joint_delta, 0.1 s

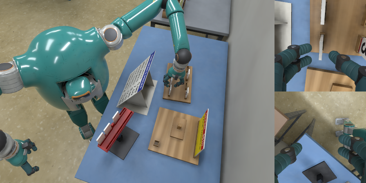R joints 113 92 -89 126 -68 86 58, 344 -278 244, -1 1 -100, -100 4 2, 60, tips 0 -39 145, 12 38 147, -12 38 147. L joints 71 115 -81 122 -77 66 67, 288 459 110, -5 -5 -100, 68 73 -7, 28, tips 0 23 145, 12 -22 146, -12 -22 146. Torso joints 477. Base. Camera 677 -16 959, -45 28 -85, 53 85 0

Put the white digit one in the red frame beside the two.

R500500500500500500500501t500500500i500500500m500500500 L492489496497490488506492t500496500i500504500m500504500
